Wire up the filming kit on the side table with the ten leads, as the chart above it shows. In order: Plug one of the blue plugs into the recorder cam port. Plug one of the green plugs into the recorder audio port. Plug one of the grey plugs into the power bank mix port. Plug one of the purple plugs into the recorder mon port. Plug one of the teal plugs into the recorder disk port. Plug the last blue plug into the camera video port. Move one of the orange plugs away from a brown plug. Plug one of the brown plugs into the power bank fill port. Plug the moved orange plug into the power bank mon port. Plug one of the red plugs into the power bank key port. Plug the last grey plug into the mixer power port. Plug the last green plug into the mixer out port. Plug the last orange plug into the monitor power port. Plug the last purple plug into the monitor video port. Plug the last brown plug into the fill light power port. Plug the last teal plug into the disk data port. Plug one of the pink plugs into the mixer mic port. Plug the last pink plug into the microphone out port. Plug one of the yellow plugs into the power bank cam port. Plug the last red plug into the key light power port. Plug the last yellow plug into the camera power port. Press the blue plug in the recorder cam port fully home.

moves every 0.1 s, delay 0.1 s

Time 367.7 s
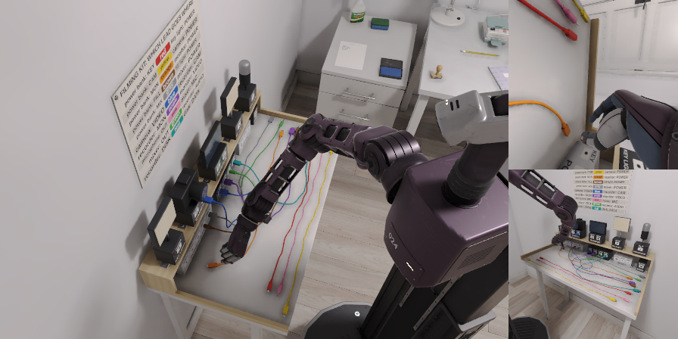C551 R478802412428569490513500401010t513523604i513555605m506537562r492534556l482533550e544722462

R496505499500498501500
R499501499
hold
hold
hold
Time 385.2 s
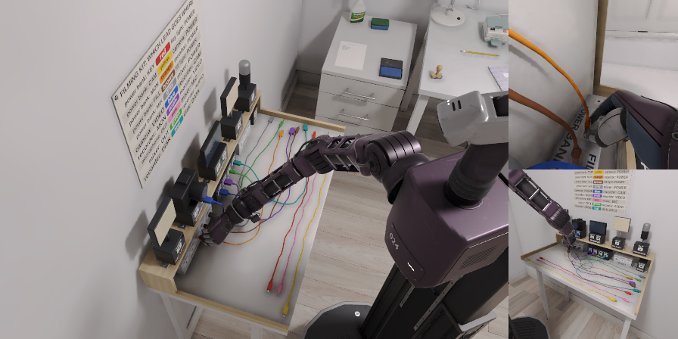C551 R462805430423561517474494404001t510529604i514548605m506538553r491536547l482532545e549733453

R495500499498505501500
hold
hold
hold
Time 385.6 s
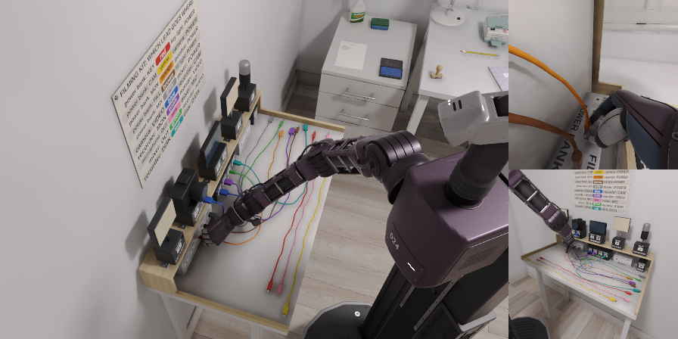C551 R462805429423561519470492405002t509528604i514547604m506538553r491536547l482532545e550735452

Rt504513496i500492497m499499508r501498507l500501504
R496500501500500501500t506525490i503481491m500499506r500498505l500501502
R496500500499501501500t507534483i505472484m500500502r500500501l500501500
R495500499498502501500i506472483m500500497r500500498
R494500499498502501500r500500498l501500498
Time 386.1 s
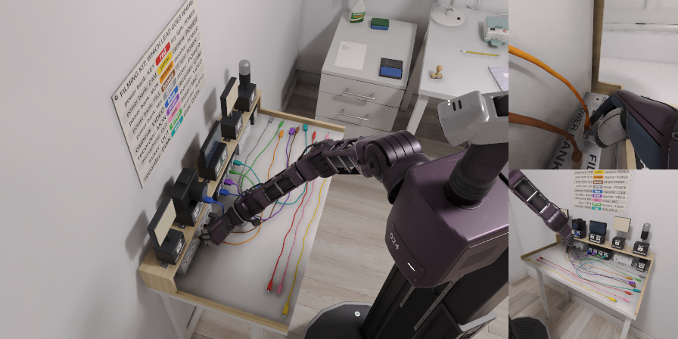C551 R462805429423561519470491405001t511529604i514547605m506537558r491535551l482533547e550736452

R494500499498502501500m500500497r500500498l500501498
R494500499498501501500
R494500498498501501500
Rt505534483m500501498r500501498l500501498
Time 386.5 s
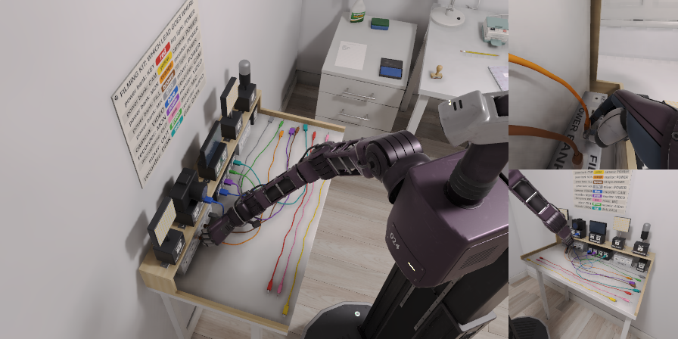C551 R462805429423561518468487406001t511528604i514547604m506537554r492535549l482534545e551736451

R494500499
hold
hold
hold
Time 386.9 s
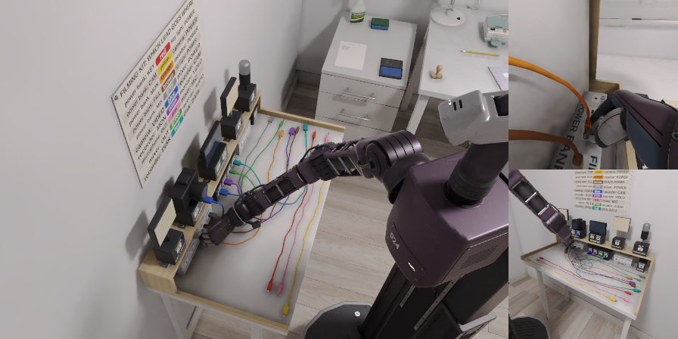C551 R461805429423561518467487406001t510528604i514547604m506538553r492536547l482535543e551737451

hold
Rt507537479i506470481r500501500
R494501499500501500500t507538478i506470480
R493501499
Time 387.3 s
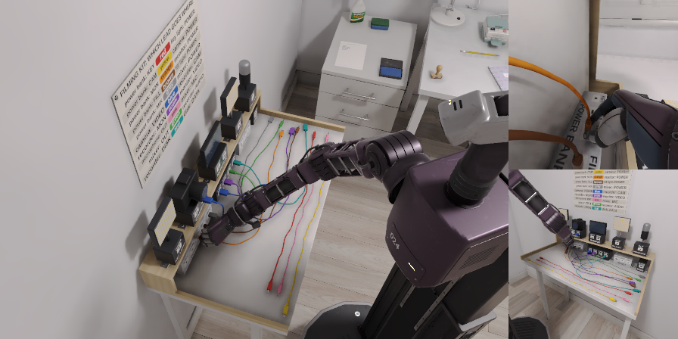C551 R461805429423561519467487406001t509528604i514546604m506538553r492536547l482535543e551737450

R493500499t508538478
hold
R492500500500501501500
hold
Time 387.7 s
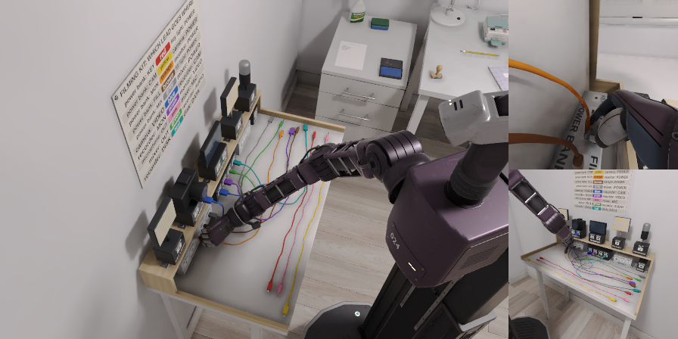C551 R461805429423561519466487407001t509529604i514546604m506538553r492536547l482535543e551737450

R492500500
R492500500500500500500
hold
hold
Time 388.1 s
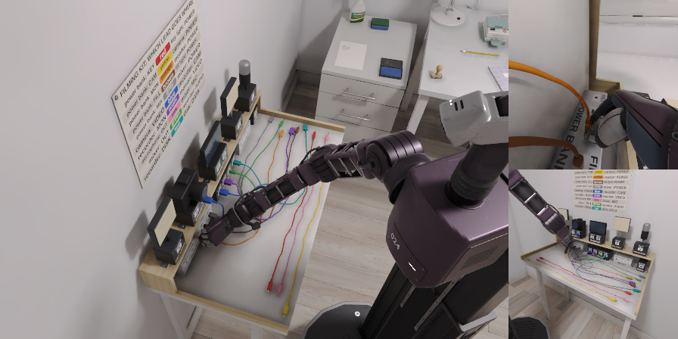C551 R461805429423561520465487407001t509528604i515546604m506538553r492536547l482535543e551737450

R495499500t504521492i503483492
R497499501t501500500i500499500
R500499501t500498500i500502500
R502499501t500497499i501504500
